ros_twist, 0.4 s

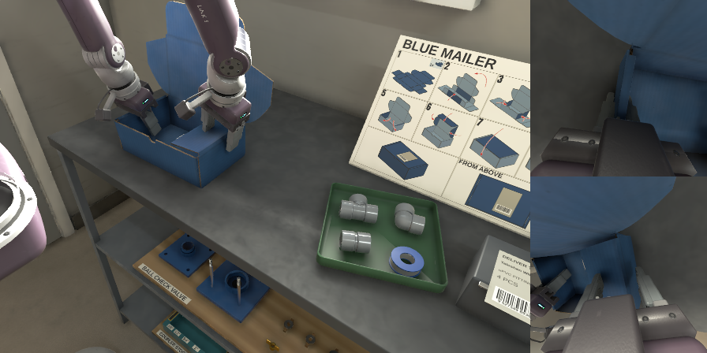R 521 -97 89, 21 32 -92, 1 -94 -33, 59. L 513 132 22, 35 0 -94, 3 -100 1, 17. Base. Camera 27 -558 505, 65 45 -62, 59 -80 4

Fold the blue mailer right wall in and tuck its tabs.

right_twist: {linear: {x: 0.006, y: 0.001, z: -0.031}, angular: {x: -0.48, y: -0.15, z: -0.04}}
right_gripper: {position: 0.043}
left_twist: {linear: {x: 0.000, y: 0.000, z: 0.000}, angular: {x: 0.00, y: 0.00, z: 0.00}}
left_gripper: {position: 0.017}
cmd_vel: {linear: {x: 0.000, y: 0.000}, angular: {z: 0.000}}
